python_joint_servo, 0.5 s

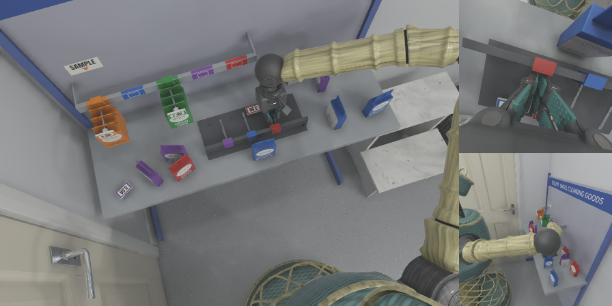R joints 119 37 54 107 117 72 -115, 680 -141 45, -16 2 -99, 15 99 -1, 4. Torso joints 506. Camera 257 143 1115, 33 -10 -94, -43 -90 -5
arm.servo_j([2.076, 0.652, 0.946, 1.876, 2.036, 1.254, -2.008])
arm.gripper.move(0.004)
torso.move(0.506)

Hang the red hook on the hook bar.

arm.servo_j([2.153, 0.653, 0.961, 1.867, 2.099, 1.307, -1.884])
arm.gripper.move(0.000)
